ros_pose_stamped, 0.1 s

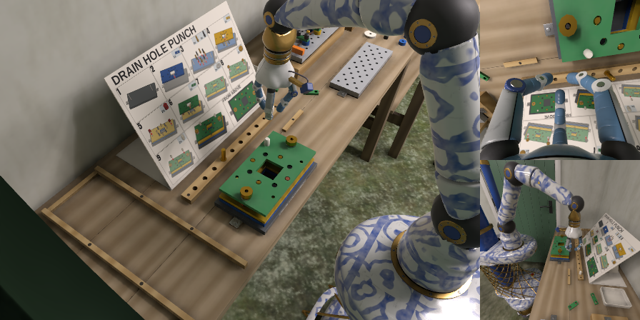R 526 -115 108, 1 -1 -100, 63 78 0, 26, tips 0 -21 146, 18 10 147, -18 11 146. Base. Camera 166 562 768, 37 -56 -75, -82 -57 2
pose: {position: {x: 0.5263, y: -0.1151, z: 0.1079}, orientation: {x: 0.334, y: 0.943, z: -0.002, w: 0.005}}
gripper: {position: 0.0265}
thumb: {thumb_x: 0.0000, thumb_y: -0.0213, thumb_z: 0.1464}
index: {index_x: 0.0183, index_y: 0.0104, index_z: 0.1468}
middle: {middle_x: -0.0183, middle_y: 0.0107, middle_z: 0.1465}
base: {forward: 0.0000, left: 0.0000, turn_left: 0.000}

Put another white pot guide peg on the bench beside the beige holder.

pose: {position: {x: 0.5065, y: -0.0759, z: 0.1067}, orientation: {x: 0.288, y: 0.958, z: -0.001, w: 0.000}}
gripper: {position: 0.0263}
thumb: {thumb_x: 0.0000, thumb_y: -0.0221, thumb_z: 0.1463}
index: {index_x: 0.0183, index_y: 0.0103, index_z: 0.1469}
middle: {middle_x: -0.0181, middle_y: 0.0109, middle_z: 0.1465}
base: {forward: 0.0001, left: 0.0001, turn_left: 0.000}
